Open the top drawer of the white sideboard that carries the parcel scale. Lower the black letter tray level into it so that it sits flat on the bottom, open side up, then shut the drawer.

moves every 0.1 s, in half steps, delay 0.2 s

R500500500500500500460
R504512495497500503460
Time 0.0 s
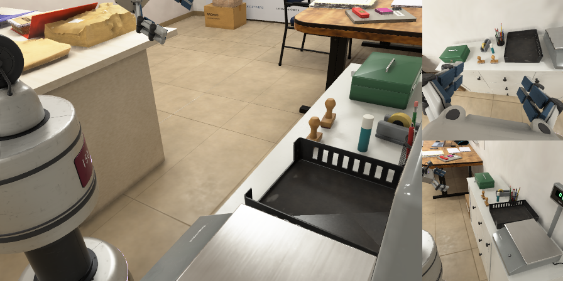C532 R477551471581552475450540423120e381466441

R511530491493498508460
R520554483490496515460
R527578478486496519460
R535596475485498524464
R539608476483498525500
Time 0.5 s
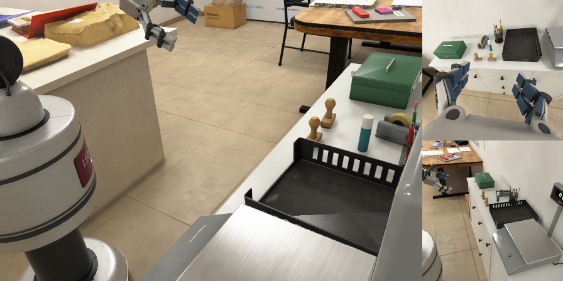C532 R480558469578556473449533421097e384466443

R544612477485498527500
R544616477488498526500
R544616477490500523500
R542616479492500522500
R544616480493500520500
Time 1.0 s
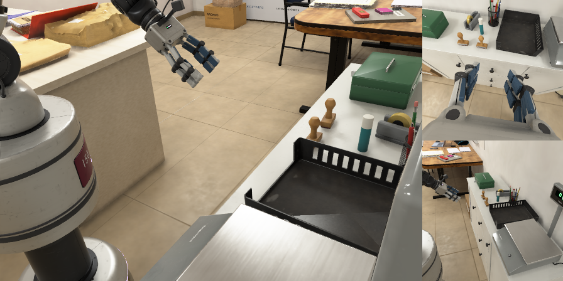C532 R490584463566568467445512417066e404473456

R547614482494500519500
R547614482497500516500
R546614484500500516500
R546614484501500514500
R548614484501500511500
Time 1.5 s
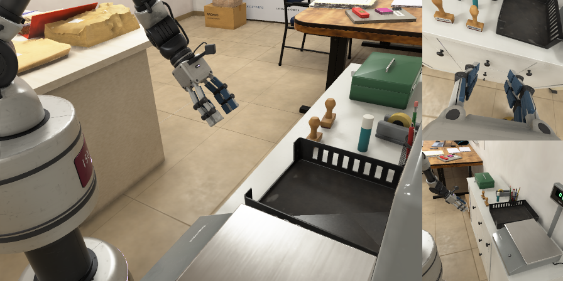C532 R501611458554576463444499417066e428489464

R548616484501500508500
R547614485502500507500
R544608485503500505500
R542598489505500504500
R535580490503498503500
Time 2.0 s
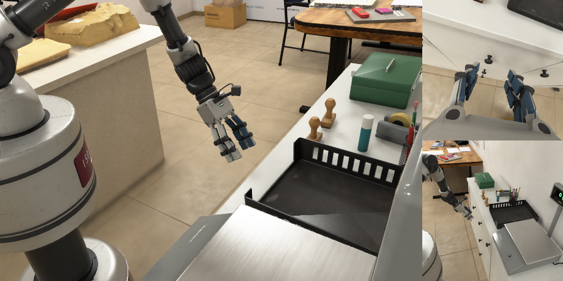C532 R512639454546580463443494418066e447511465

R526556494
R515532497
hold
hold
hold
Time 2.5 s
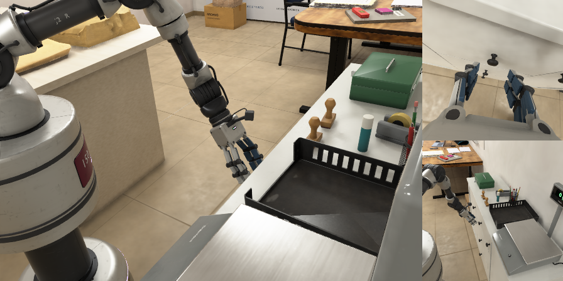C532 R518654452545582464444494417066e455527463

hold
R511516494502500501482
R520534486
R530550478502502501500
R531554477
R527546481
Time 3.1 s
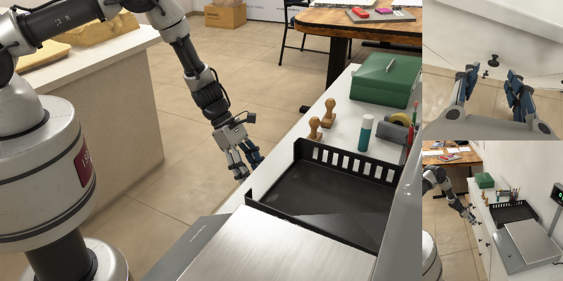C532 R520657451545582465444495417062e456530462

R520534486
R512518492
hold
hold
R499498502500500500475
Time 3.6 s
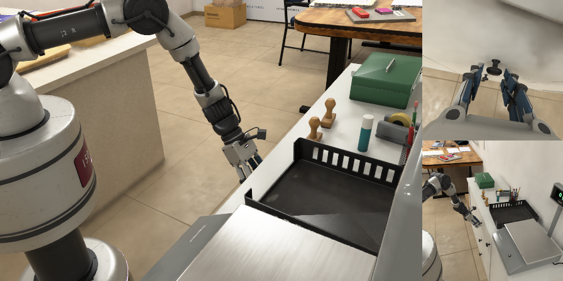C532 R525666447544582464443495418048e460541459

hold
hold
hold
hold
hold
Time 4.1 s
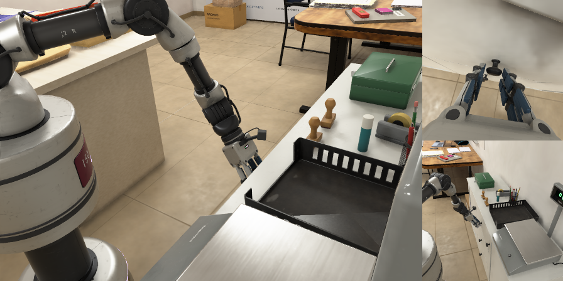C532 R525666447544582464443495418036e460541459

hold
hold
hold
hold
R482500511
R463500524
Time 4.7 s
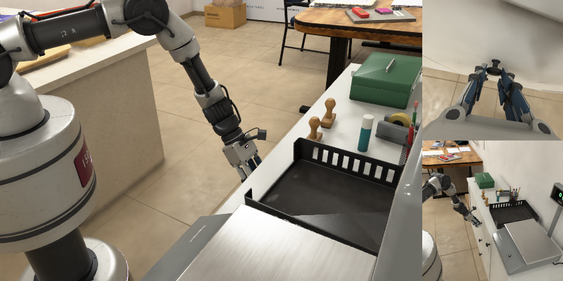C532 R525666447544582464443495418033e460541459

R436500543500500497500
R417500556
R405500563
R404500565
R403500567
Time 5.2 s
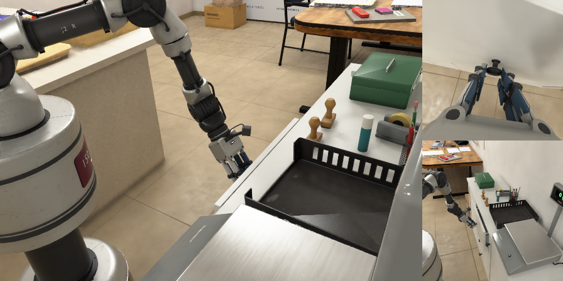C532 R514666455545582464443495418033e457538466

R403500567
R403500567
R403500567
R401500568502500504500
R404500565
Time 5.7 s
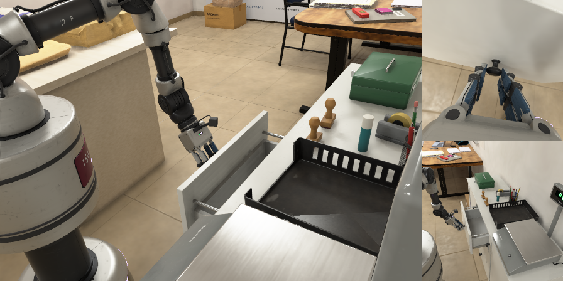C532 R491666471546581464443495418033e448534482

R408500563
R412500559
R426500549
R443500538
R461500527
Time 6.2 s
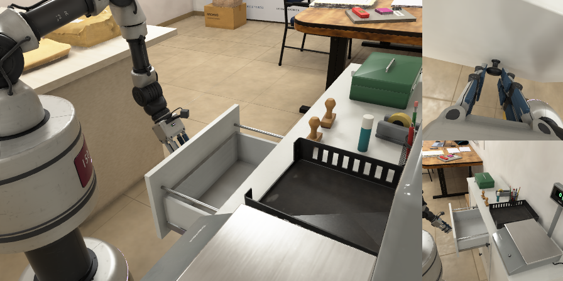C532 R469666486545582464443495418033e434533498

R474500517
R486500509
hold
hold
R500500500500500500500
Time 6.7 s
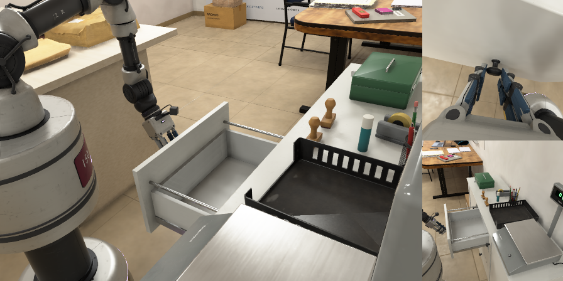C532 R462666491545582464443495418033e426532504

hold
hold
hold
R500500500500500500515
hold
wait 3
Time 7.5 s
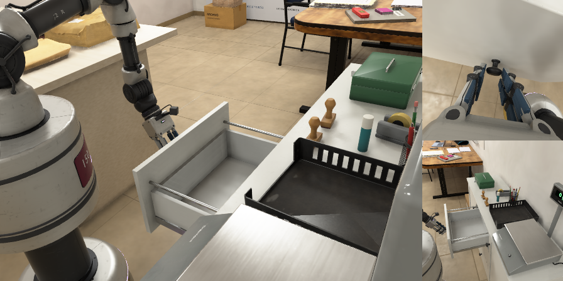C532 R462666491544582464443495418041e426532504

hold
R498492499
R493472499502500501500
R487444497
R481416494502500501500
R478396489
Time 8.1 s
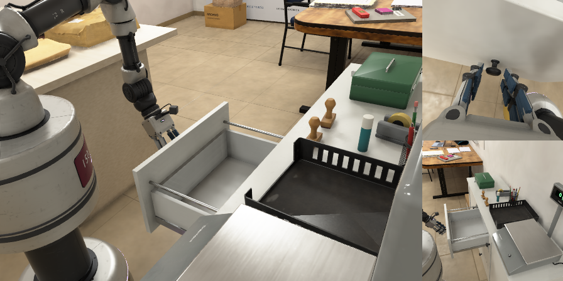C532 R461665490544582465443495418049e426530504

R476384488
R478380486500500500500
R480376483
R488382474499502502500
R504392456497502503500
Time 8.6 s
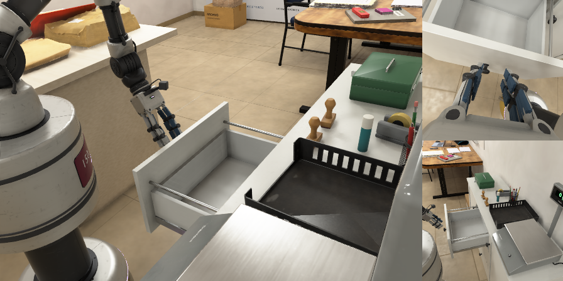C532 R456640488544583466444496417049e418507496

R522410437496502505500
R545434417495502506500
R563452406492502506500
R569468399492502506500
R572474398492502506500
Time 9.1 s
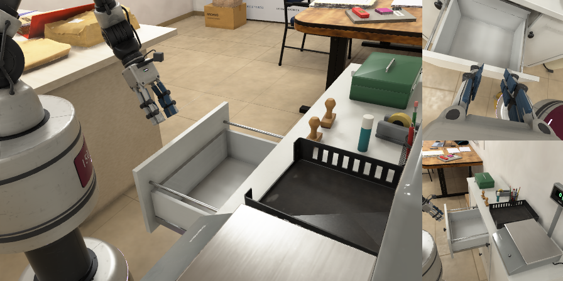C532 R458617477542584465443494418049e412486478

R574478400492502506500
R575478401492502503500
R574478400492502503500
R573478397493502505500
R572480398
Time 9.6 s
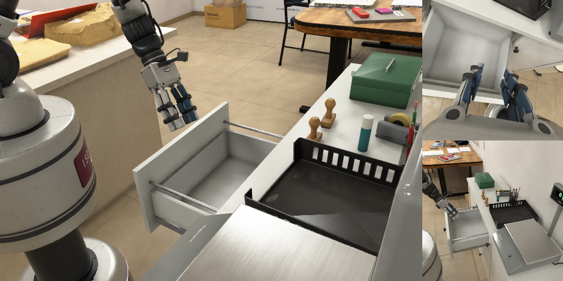C532 R475610453536584460443486419049e420483461

R572484398496500502500
R572484398497500500500
R572486396499500502500
R571486397502502501500
R572488396503502500500
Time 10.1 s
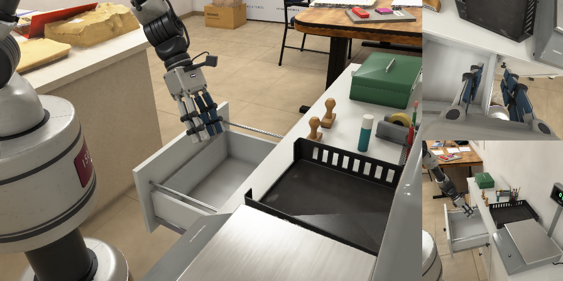C532 R492606429533584457443481420049e427483447

R569490396504502498500
R569492396507500498500
R569494393508500497500
R569494393510500495500
R566496393511502494500
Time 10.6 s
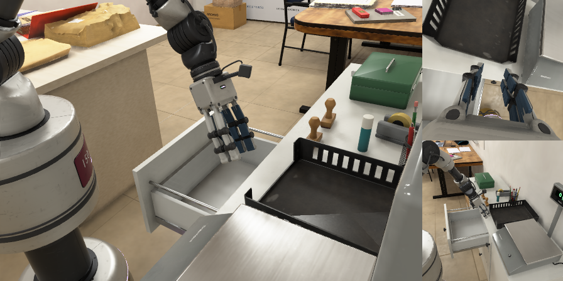C532 R508603404532586459442484420049e433487433

R566498393514502493500
R566498393515500492500
R565500395515500492500
R558500402514500493500
R549500418512500495500
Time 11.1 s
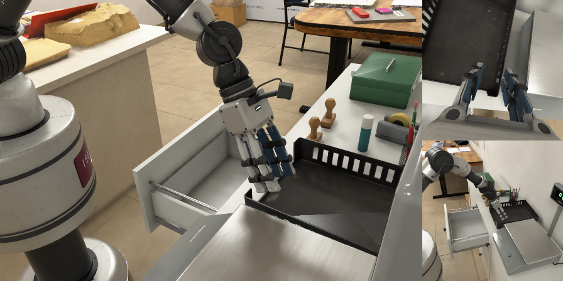C532 R524603379535588468441494420049e439495417

R537500442508500497500
R524500463504500495500
hold
R502500494
hold
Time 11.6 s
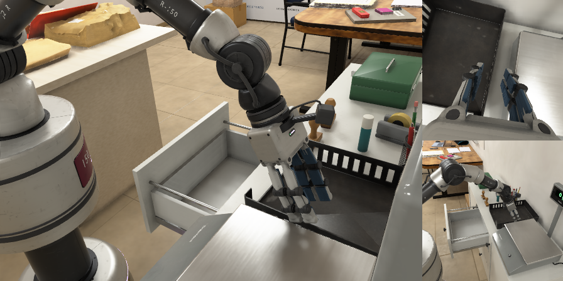C532 R534603361538589476440504420049e444506405

hold
R508514497500500500472
R515528492
R522546487
R526550485
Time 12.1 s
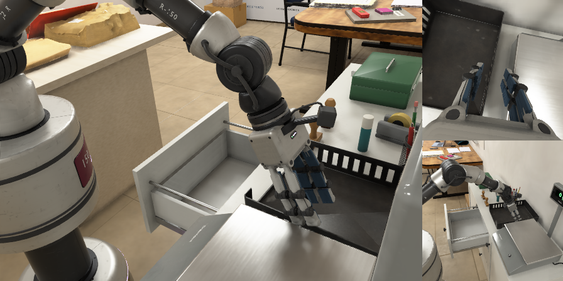C532 R535603360539589476440504420048e444507405

R526552485498502499500
R525550487
R519542490
R515530492
hold
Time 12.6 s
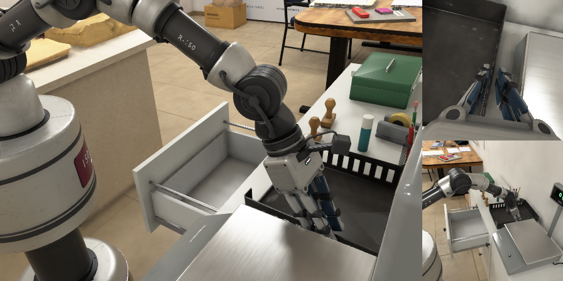C532 R541615357539589475440504420021e450519402

hold
hold
R500500500500500500480
hold
hold
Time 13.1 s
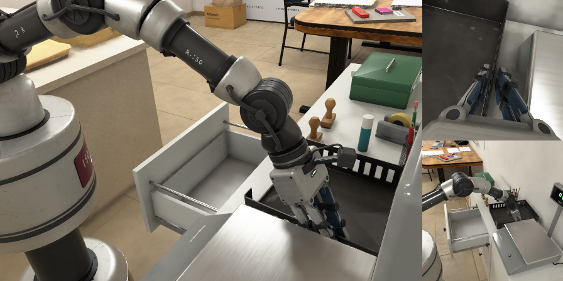C532 R542618356539589475440504420021e451523401

hold
hold
hold
hold
hold
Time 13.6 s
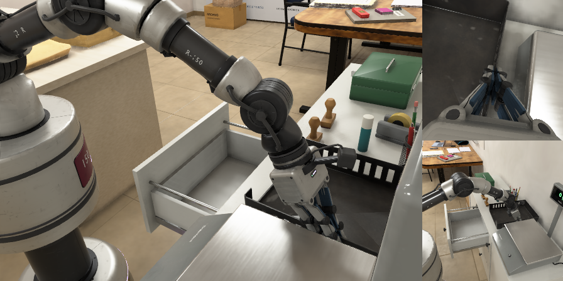C532 R543619356539589475440504420003e451523401

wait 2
R489486509501504498500
R476470522503510497500
R457452537503516497500
R444448549503516497500
R428452562504516495500
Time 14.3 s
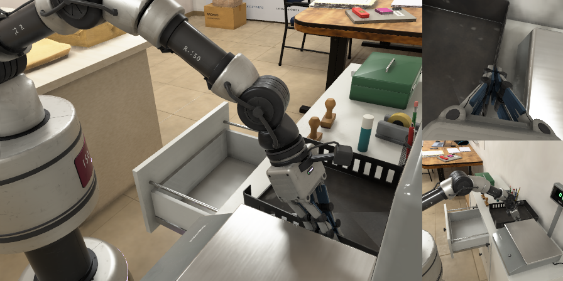C532 R541617357539589475438505422003e450519403

R416460570505514497500
R408470579504514498500
R405480579503510500500
R404486581502510501500
R405486582503510500500
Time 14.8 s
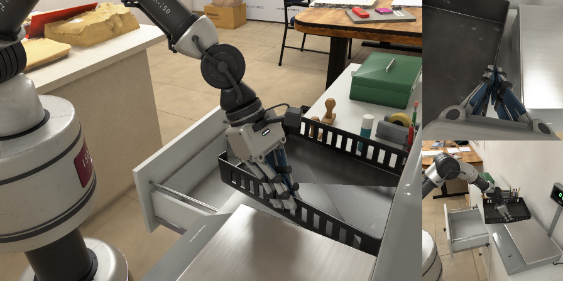C532 R524607372537588470428507431003e440498412

R408488585503512500500
R410492589503516500500
R416496594503518500500
R423498598503522500500
R434502604503526500500
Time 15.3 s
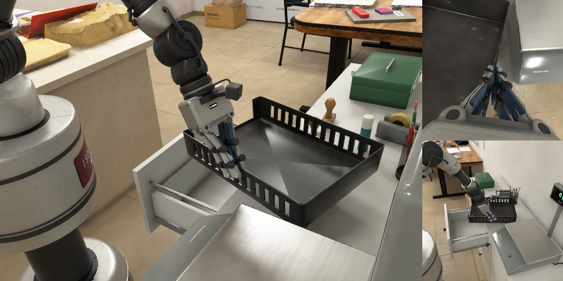C532 R502603391534588467422507438003e428484424

R443506609503532500500
R457512614503536500500
R467514614503540500500
R478516614501542498500
R484518610501542498500
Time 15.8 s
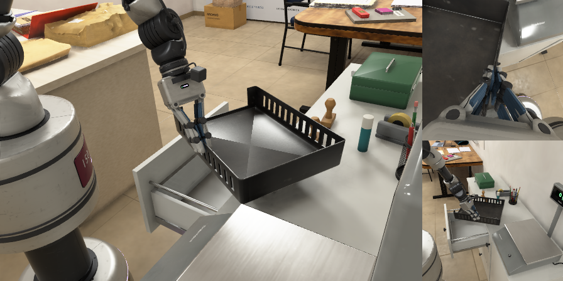C532 R487604416525588460410506458003e424480438

R487518610503542497500
R486518607503540497500
R486518607503540497500
R485518609501540498500
R485518609501542498500
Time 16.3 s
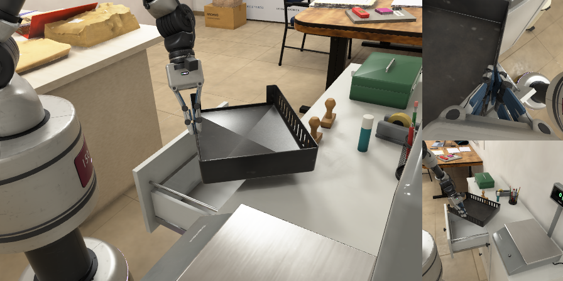C532 R482608442510588453401506492003e429487455

R486518604503542497500
R488516596503542497500
R492512583500540497500
R495510567500540497500
R498508554500538497500
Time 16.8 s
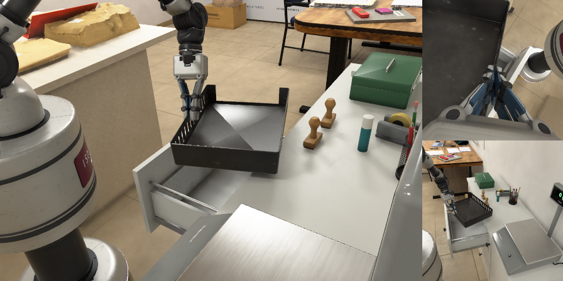C532 R479613467493588453404506527003e434497469

R500506537501532498500
R500502524500524497500
R501500511
hold
hold
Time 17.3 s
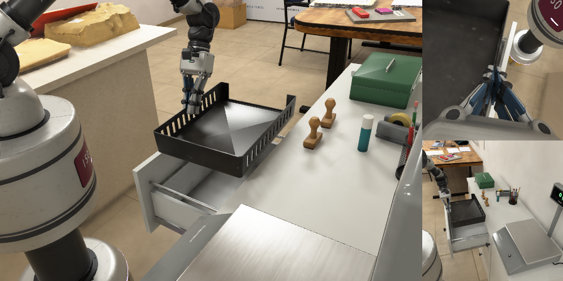C532 R478615479480588458416506553003e438504473

R500498500
hold
R502510501
R502532501498502499500
R502554501500502500500
R502568501502502501500
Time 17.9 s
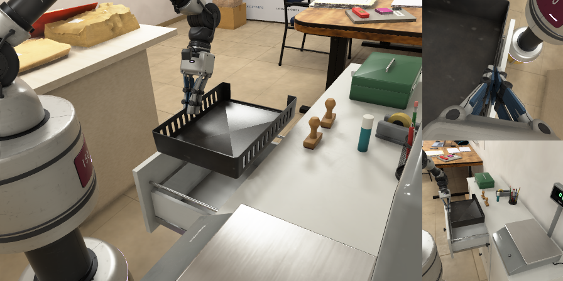C532 R478616479479588458417506555003e438505474

R500568500502502501500
R500566500
R501562498
R504560498
R511560494
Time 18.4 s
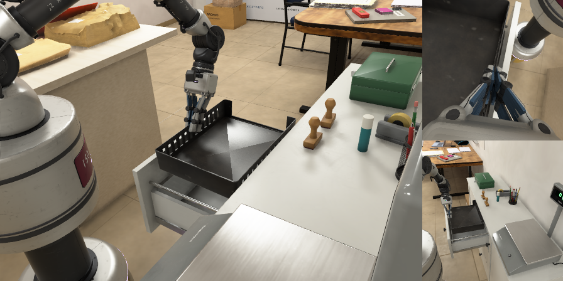C532 R478632479476588460417503556003e444515476

R520564486
R527566481497500495500
R531566479
R529566482
R526568485497498495500
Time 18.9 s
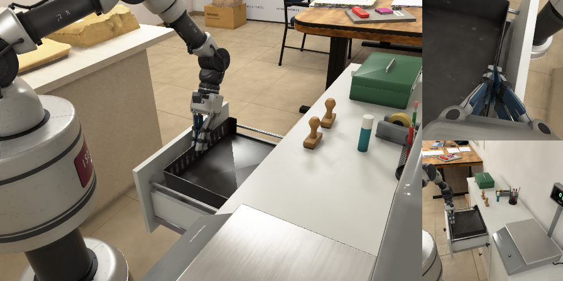C532 R482647477477588459418504556003e449527477

R519572487
R514574491497500495500
R508570494
R505564497497500495500
R504552498
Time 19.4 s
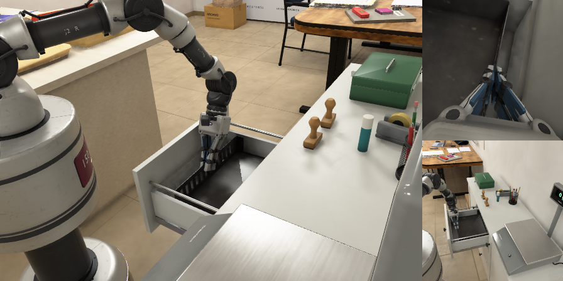C532 R487664473478588458418506556003e453543476

R503540500
R503524500
R500510500
hold
hold
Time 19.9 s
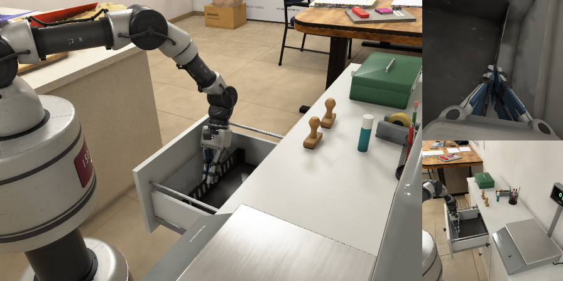C532 R488675473480588458417508556003e454555476

R500498500
hold
hold
hold
R500500500500500500514
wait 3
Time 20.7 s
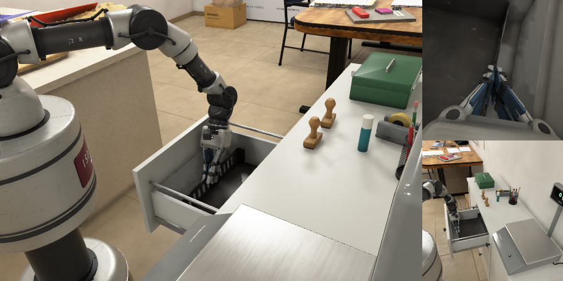C532 R488675473479588458417507556006e454555476

hold
hold
R500492500
R500472500
R500446500
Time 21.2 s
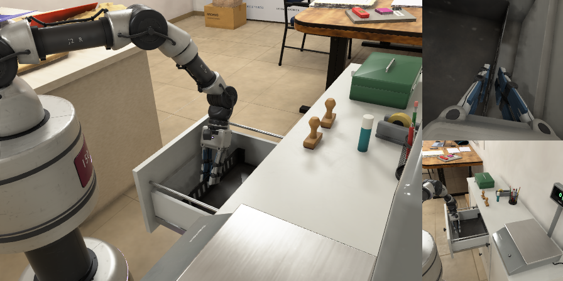C532 R488675473480588458417508556020e454555476

R502420501501496496500
R502400504501488490500
R505386510500476482500
R505380515501466474500
R506378521501460472500
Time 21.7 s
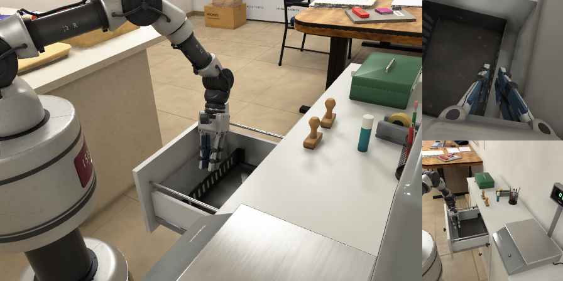C532 R488658473486589457415511552020e453540476

R504380532501460469500
R497394556501462472500
R486414580499466473500
R478438602500470479500
R473456614500474482500
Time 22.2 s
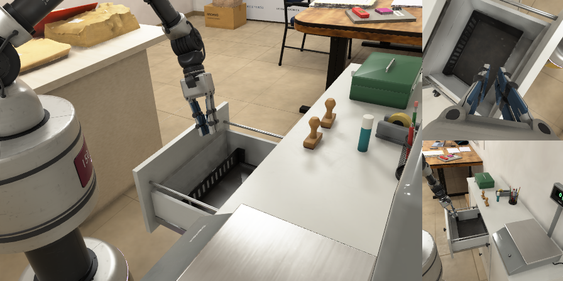C532 R488631482521589460408532524020e438509479

R472470618502478483500
R471482615500480484500
R474506597501484487500
R481534574501486490500
R489564546501490493500
